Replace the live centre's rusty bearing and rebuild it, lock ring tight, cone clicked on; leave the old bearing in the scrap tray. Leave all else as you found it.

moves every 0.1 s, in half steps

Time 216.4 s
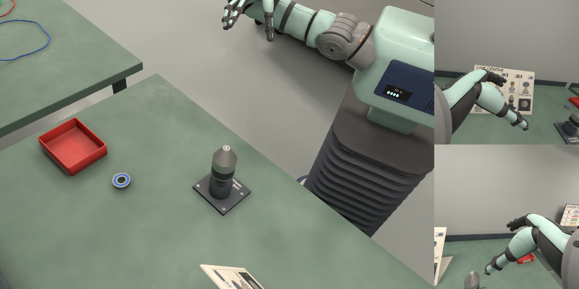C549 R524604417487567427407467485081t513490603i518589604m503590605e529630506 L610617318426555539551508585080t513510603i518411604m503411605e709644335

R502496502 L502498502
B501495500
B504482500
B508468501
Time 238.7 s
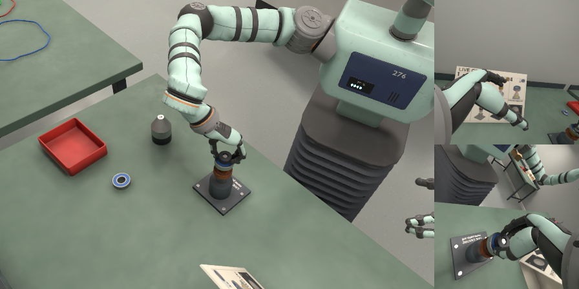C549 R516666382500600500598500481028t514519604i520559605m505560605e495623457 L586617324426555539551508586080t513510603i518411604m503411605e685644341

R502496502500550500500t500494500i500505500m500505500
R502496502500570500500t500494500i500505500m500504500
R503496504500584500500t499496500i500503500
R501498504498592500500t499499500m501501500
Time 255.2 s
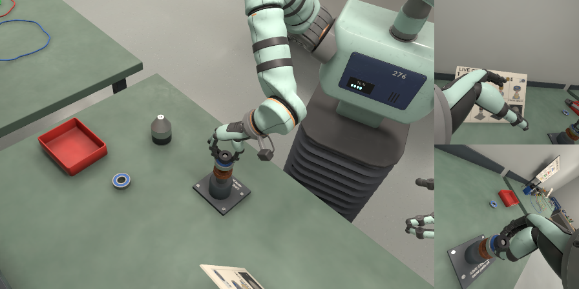C549 R516665382500600500407500537025t513519604i520556605m505557605e527578433 L586617323426555539551508586080t513510603i518411604m503411605e685644341

R501496504500458500500t501520495m500492498
R498496502500438500500i498489497m500491497
R498498502500422498500e430534564
R500498502500410498500e411560581
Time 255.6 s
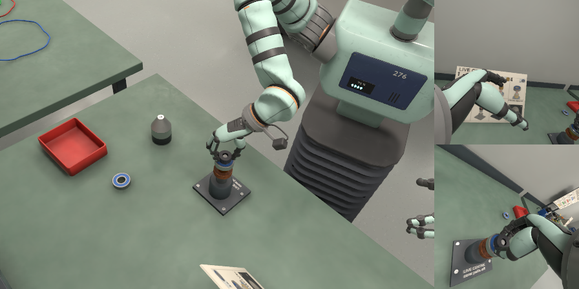C549 R516665382500600501400500493024t513520604i521556606m505557605e518581443 L586617323426554539551508586080t513510603i518411604m503411605e685644341

R500498502498406498500
R500498502498406500500
R500498502500406500500
R500498502500404498500
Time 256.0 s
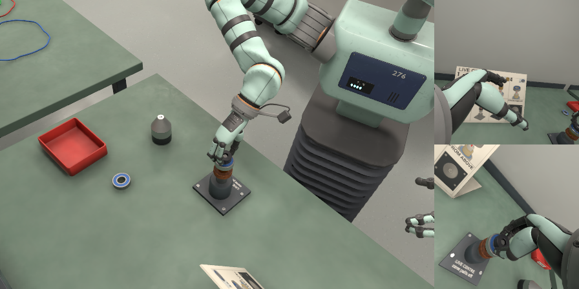C549 R516665382500600501429500429024t513520604i521556606m505557605e504593462 L586617324426555539551508586080t513510603i518411604m503411605e685644341

R500498502500404498500
R501498504498404498500
R501498504498404498500
R500498502500406498500
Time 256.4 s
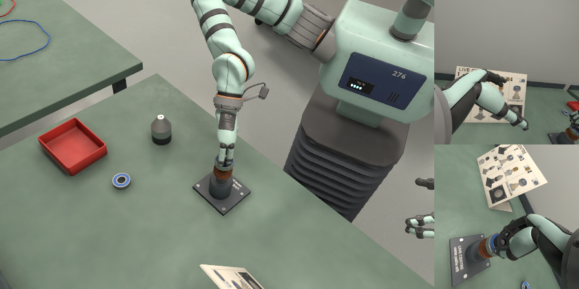C549 R516665382500600501495501400024t514520604i521557606m505557605e500601475 L586617324426555539551508586080t513510603i518411604m503411605e685644341

R500498502500406498500
R500498502500406498500
R500498502500404498500
R500498502500404498500
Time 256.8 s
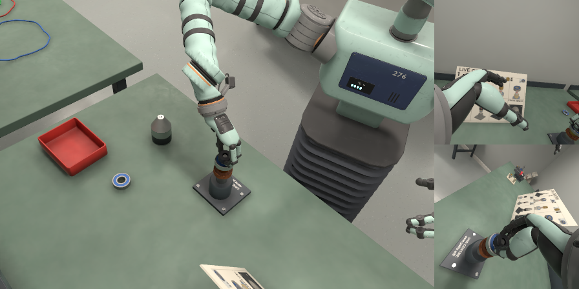C549 R516665382499600501562501422024t514521604i521557606m505557605e498606470 L586617324426555539551508586080t513510603i518411604m503411605e685644341

R502498502500408498500
R504496501500416498500e490552435
R502496502502430498500e489580441
R502498502502448498500e493586448
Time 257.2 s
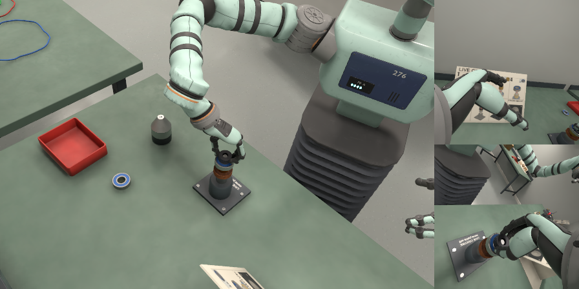C549 R516665382500600500595500468024t514520604i521557606m505557605e496617458 L586617323426555539551508586080t513510603i518411604m503411605e685644341

R502498502500468500500t499518494i498488496m500491497e497564464
hold
hold
hold
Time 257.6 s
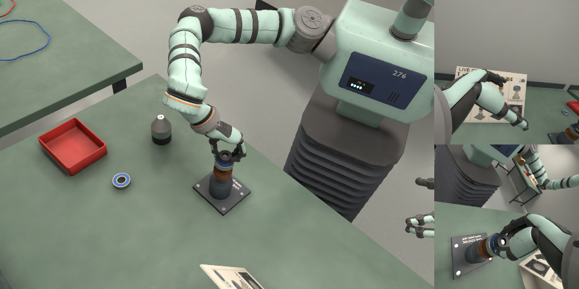C549 R516665382500600500599500487024t513520604i521557605m505557605e496625455 L586617324426555539551508586080t513510603i518411604m503411605e685644341

Ri498489497m500492497
R500496502500502500500t500509498i499495499m500496499
R500496502500504500500t501500500i500501500m500500501
R502498502500506500500t500499500m500501500
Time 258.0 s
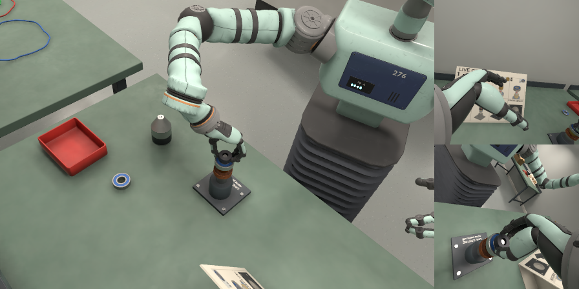C549 R516665382500600500599500486026t513520604i521558606m505558606e496625455 L586617324426555539551508586080t513510603i518411604m503411605e685644341

R502498502500508500500t500498500i500501500m500501500
R500496502500516500500t500498500i500502500m500502499
R500496502500530500500t500497500i500503500m500503500
R502498502500550500500t500496500i499507499m500506499
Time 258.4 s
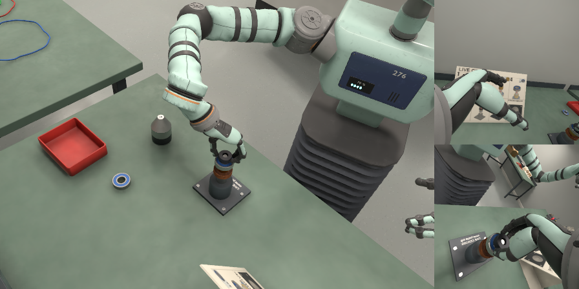C549 R516665382500600500596500472031t513517604i521560606m505560605e495624459 L586617324426555539551508586080t513510603i518411604m503411605e685644341

R502498502500570500500i499505500m500504500
R500496502500584500500
R500496502498592500500
R502496502498596500500i500499500
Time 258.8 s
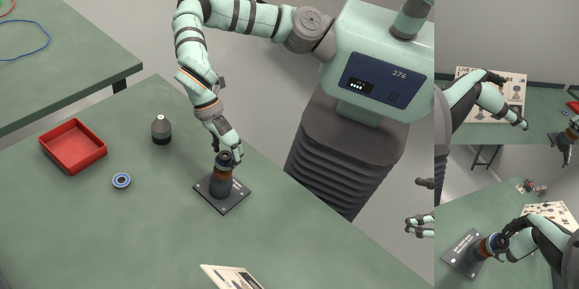C549 R516665382500600501569501428038t513514604i520565606m505564605e495620471 L586617324426555539551508585080t513510603i518411604m503411605e685644341

R502496502498596500500
R502496502498594500500
R504496501498594500500
R502496500498596500500
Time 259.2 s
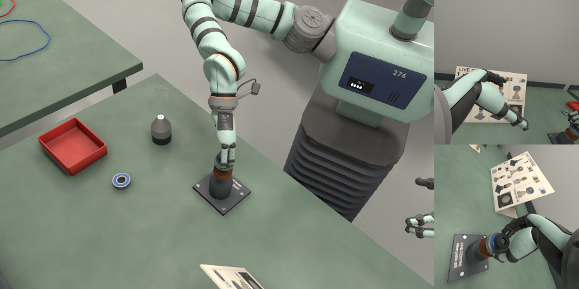C549 R516665382500600501495501400038t513514604i520565606m505564605e496615476 L586617324426555539551508586080t513510603i518411604m503411605e685644341

R502496500498596500500
R502496500500596500500
R500496500500598502500e506484422
R500496502501598504500
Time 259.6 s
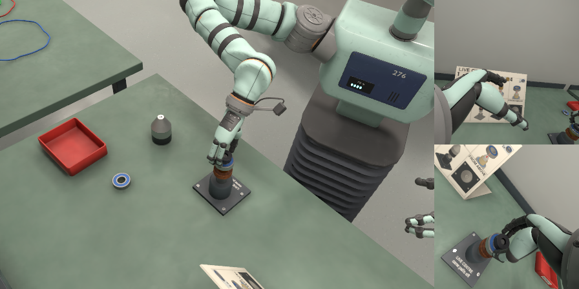C549 R516665382502600500429501429038t513514604i520565606m505564605e496613465 L586617324426555539551508586080t513510603i518411604m503411605e685644341

R502494502501596504500
R502494502500594502500
R504496501502592502500e543444413
R506498501504574501500e567400425
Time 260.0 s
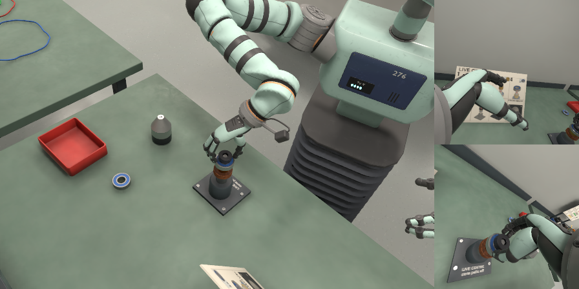C549 R516665382502600499401502485038t513514604i520565606m505564605e502604447 L586617324426555539551508586080t513510603i518411604m503411605e685644341

R502496502503556504500e590376439
R499492504501548504500e598392445
R499490504500546502500e591422451
R498490502500542502500e579448455
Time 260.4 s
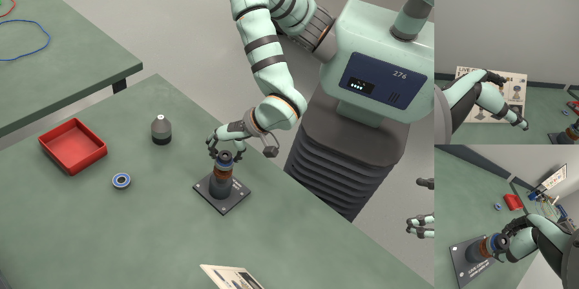C549 R517665382500600500405500533038t513514604i520564606m505564605e522582436 L586617324426555539551508586080t513510603i518411604m503411605e685644341

R498494500500528502500e555474466
R498496500500512500500
hold
hold
